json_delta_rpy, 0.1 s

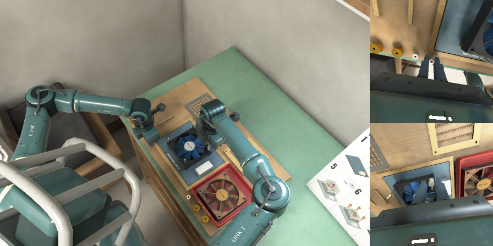R 522 -55 887, -1 0 -100, -42 -91 0, 26. L 449 159 840, 1 -1 -100, -42 -91 0, 13. Base. Camera 39 -272 1854, 45 30 -84, 51 -86 -3

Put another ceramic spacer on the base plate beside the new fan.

{"right": {"position": {"x": -2.5, "y": -0.3, "z": 15.5}}, "left": {"position": {"x": 0.5, "y": -0.4, "z": 20.0}, "rotation": {"roll": 0.1, "pitch": 0.2, "yaw": 0.0}, "grip": 0.00}}
